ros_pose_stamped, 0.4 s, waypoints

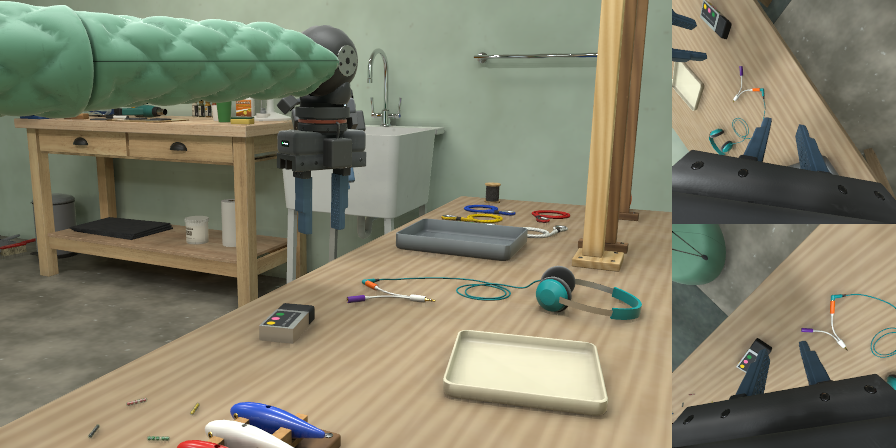R 729 336 117, -1 -1 -100, 38 92 -1, 42. L 638 544 143, 33 -26 -91, -61 68 -42, 35. Camera 1205 -389 296, -52 83 -20, 85 53 0
right_pose: {position: {x: 0.7290, y: 0.3355, z: 0.1171}, orientation: {x: -0.194, y: -0.981, z: 0.004, w: 0.004}}
right_gripper: {position: 0.0420}
left_pose: {position: {x: 0.6385, y: 0.5443, z: 0.1430}, orientation: {x: -0.357, y: 0.909, z: -0.186, w: 0.109}}
left_gripper: {position: 0.0350}

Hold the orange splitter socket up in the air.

right_pose: {position: {x: 0.7503, y: 0.4172, z: 0.0823}, orientation: {x: -0.199, y: -0.980, z: 0.000, w: 0.002}}
right_gripper: {position: 0.0370}
left_pose: {position: {x: 0.6306, y: 0.5314, z: 0.1144}, orientation: {x: -0.447, y: 0.852, z: -0.235, w: 0.137}}
left_gripper: {position: 0.0240}
